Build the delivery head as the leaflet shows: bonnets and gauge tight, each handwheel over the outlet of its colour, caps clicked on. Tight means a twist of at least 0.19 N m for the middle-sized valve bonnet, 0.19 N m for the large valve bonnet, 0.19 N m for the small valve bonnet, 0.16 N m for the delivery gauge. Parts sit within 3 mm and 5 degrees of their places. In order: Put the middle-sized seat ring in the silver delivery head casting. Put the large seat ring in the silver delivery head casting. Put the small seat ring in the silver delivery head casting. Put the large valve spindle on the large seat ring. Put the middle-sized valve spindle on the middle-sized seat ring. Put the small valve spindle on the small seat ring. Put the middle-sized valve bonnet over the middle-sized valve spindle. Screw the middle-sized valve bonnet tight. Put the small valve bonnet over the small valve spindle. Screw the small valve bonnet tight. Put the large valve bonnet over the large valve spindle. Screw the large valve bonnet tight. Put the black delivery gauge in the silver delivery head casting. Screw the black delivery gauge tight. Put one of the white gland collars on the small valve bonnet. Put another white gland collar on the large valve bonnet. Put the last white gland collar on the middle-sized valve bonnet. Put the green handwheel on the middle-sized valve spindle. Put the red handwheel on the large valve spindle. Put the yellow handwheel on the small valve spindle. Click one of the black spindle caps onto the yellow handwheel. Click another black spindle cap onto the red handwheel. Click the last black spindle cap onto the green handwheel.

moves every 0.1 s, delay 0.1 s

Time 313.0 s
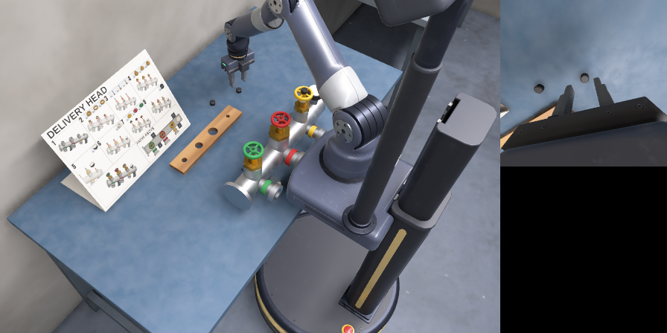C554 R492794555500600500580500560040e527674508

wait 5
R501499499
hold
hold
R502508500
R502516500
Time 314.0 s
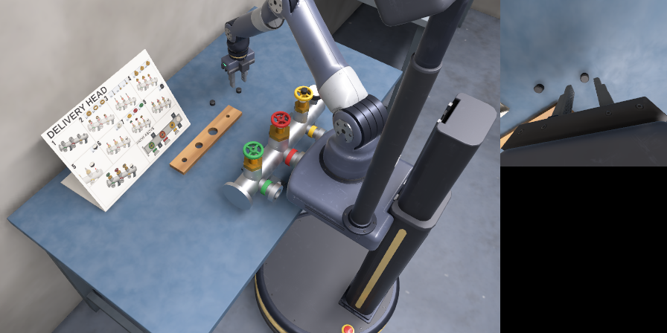C554 R492794555500600500580500560040e527674508

R501518500
R501516500
R501513500
R501509499
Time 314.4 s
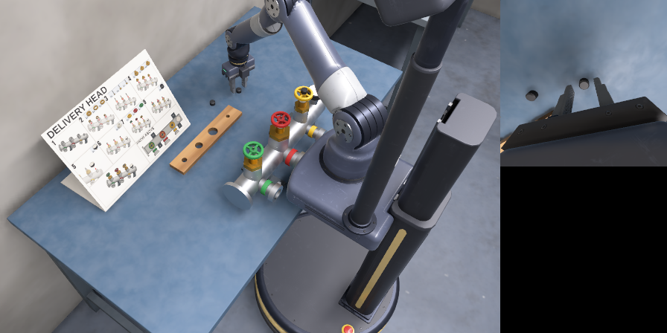C554 R492802555500600500580500560040e526679511

R501504499
hold
hold
R501499500500500500460
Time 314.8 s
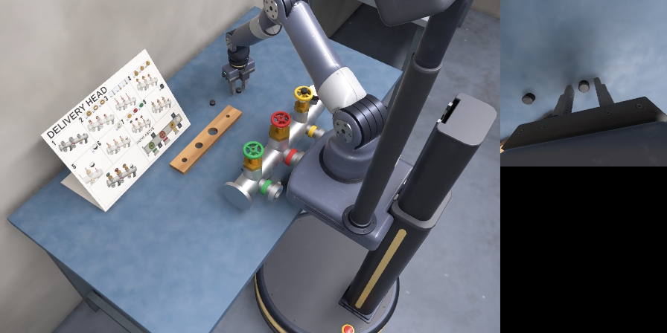C554 R492804555500600500580500560040e525680512

hold
hold
hold
hold
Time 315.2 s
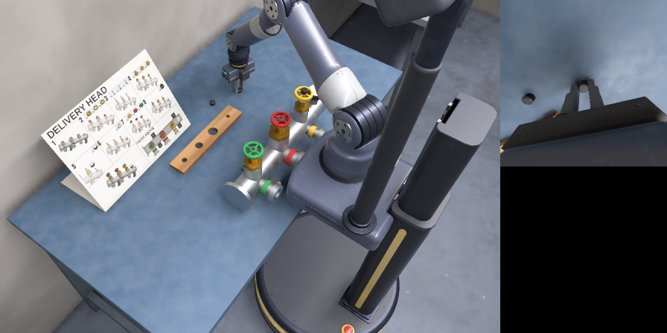C554 R493804555500600500580500560019e525681512

hold
R501497499
R502487497
R503475493500499500500
